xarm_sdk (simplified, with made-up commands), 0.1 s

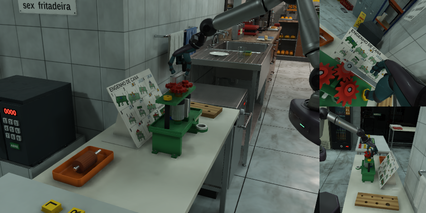R 578 -300 1052, 2 -3 -100, 93 -36 3, 51, tips 15 14 124, 24 79 125, 6 80 125, -10 40 66, -21 39 59. Base. Camera 612 1075 1380, 4 -94 -34, -100 -5 1
arm.set_servo_cartesian([578.4, -300.2, 1051.6, 178.4, 1.5, 69.1])
arm.set_gripper_position(449)
arm.move_thumb(14.9, 13.8, 124.5)
arm.move_index(24.0, 79.4, 125.4)
arm.move_middle(5.9, 79.6, 125.2)
arm.move_ring(-9.6, 39.9, 65.6)
arm.move_little(-21.5, 39.0, 59.5)
base.move(0.0, 0.0, 0.0)

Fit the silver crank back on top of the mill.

arm.set_servo_cartesian([576.7, -300.3, 1079.6, 178.4, 1.5, 69.0])
arm.move_thumb(15.0, 13.6, 124.4)
arm.move_index(23.9, 79.5, 125.3)
arm.move_middle(5.9, 79.7, 125.2)
arm.move_ring(-9.6, 39.9, 65.5)
arm.move_little(-21.3, 39.0, 59.5)
